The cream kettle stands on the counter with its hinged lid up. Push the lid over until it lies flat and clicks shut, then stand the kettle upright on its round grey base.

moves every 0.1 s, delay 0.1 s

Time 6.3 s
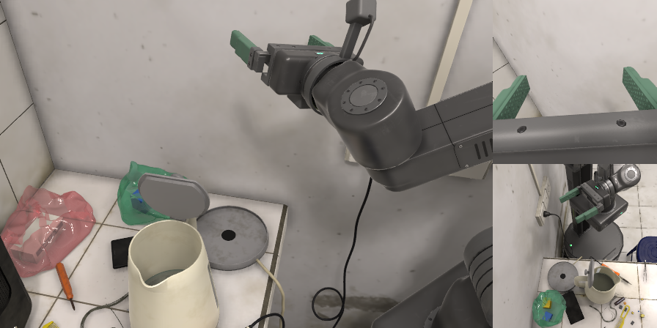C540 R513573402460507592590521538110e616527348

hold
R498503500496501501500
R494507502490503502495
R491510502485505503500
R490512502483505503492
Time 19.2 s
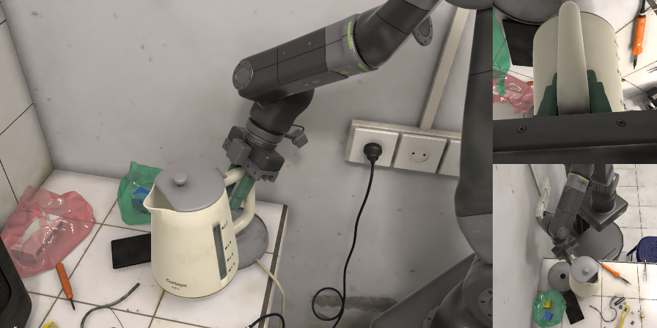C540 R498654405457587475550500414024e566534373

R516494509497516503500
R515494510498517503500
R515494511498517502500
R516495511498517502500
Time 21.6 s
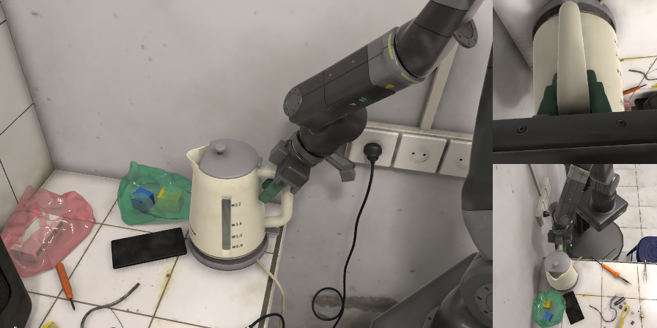C540 R514663419450586510481500402024e571532373

R500495499501500504500
R500496499
R500498499501500502500
R501499499
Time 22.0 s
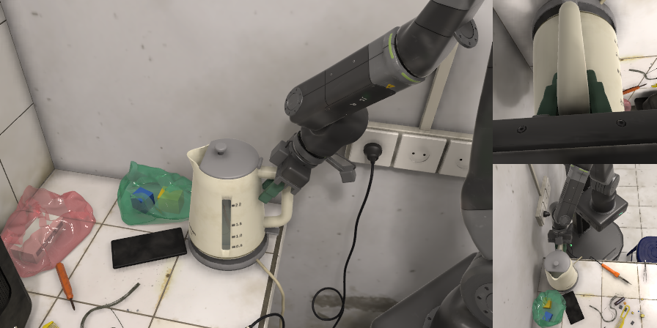C540 R514664419451586510481500402024e571533373

R500500499
R500499499
R500500499
R501500499
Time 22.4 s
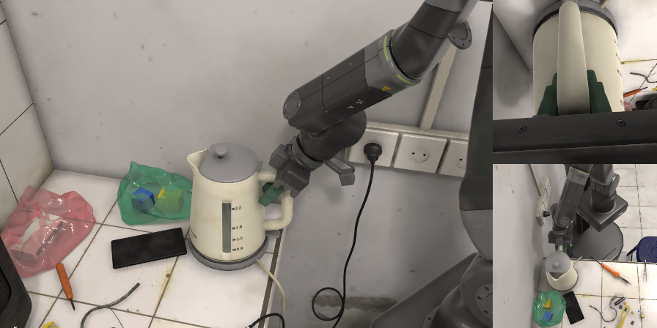C540 R514666419451586510481501402024e569533375

R500500499
R500499499501500503500
R500499499
R500500499
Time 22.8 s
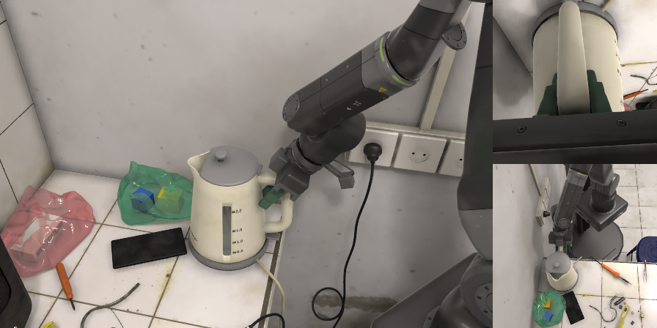C540 R514667419450586510481500402024e568534376

R501496499
R500496499
hold
hold
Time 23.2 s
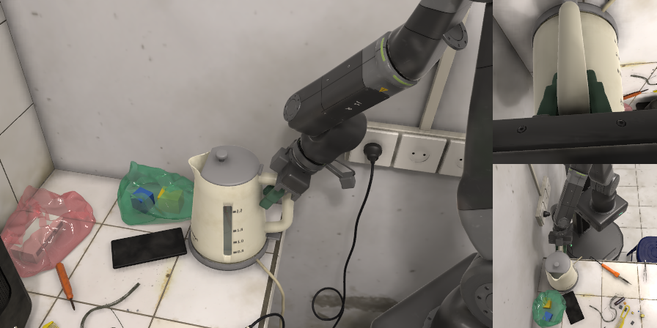C540 R514667419451586510481500402024e568534376

hold
hold
R499498499
R498502499500500500531
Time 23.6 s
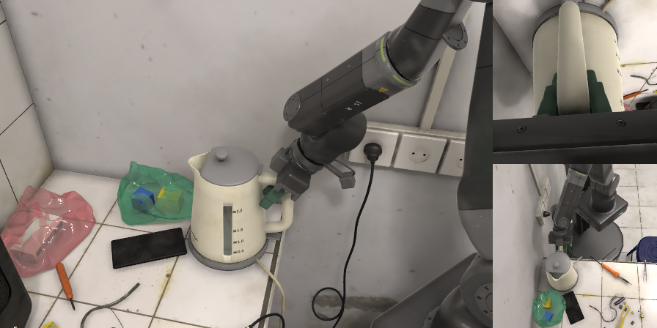C540 R514667419451586510481500402024e568534376

hold
R498502498501500501500
hold
R501498499
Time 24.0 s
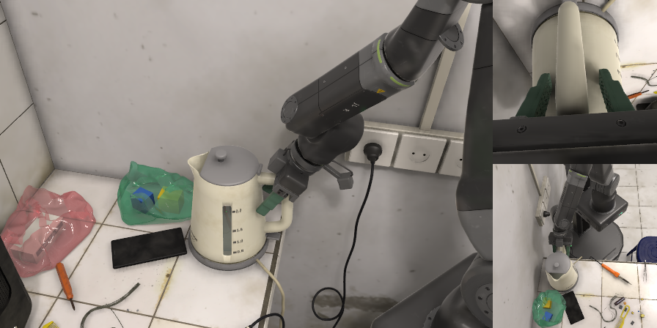C540 R513668419451587510481501402055e567534376

R505491499
R508483498
R511474496
R512468496500500500508
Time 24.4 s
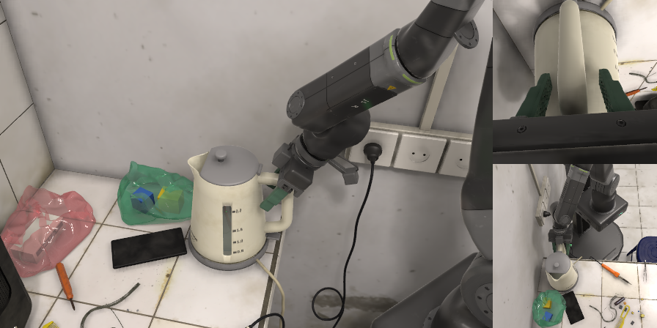C540 R516661419451586510481501402055e574531371

R513464496
R512463497500500500528
R510459497
R508456497500500499540
